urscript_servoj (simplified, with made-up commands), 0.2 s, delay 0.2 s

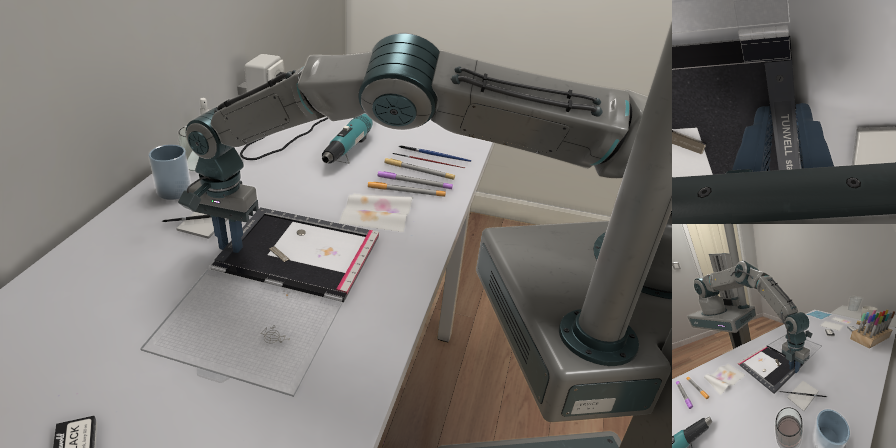R joints -77 73 -25 51 27 61 80, 338 627 780, 1 -2 -100, 43 90 -1, 19. Torso joints 518. Camera -556 511 1428, 82 -7 -57, -9 -100 0
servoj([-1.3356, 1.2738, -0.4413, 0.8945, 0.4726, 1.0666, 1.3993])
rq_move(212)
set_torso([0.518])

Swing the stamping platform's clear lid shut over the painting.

servoj([-1.3961, 1.2053, -0.4126, 1.0404, 0.4504, 0.9846, 1.3002])
rq_move(233)
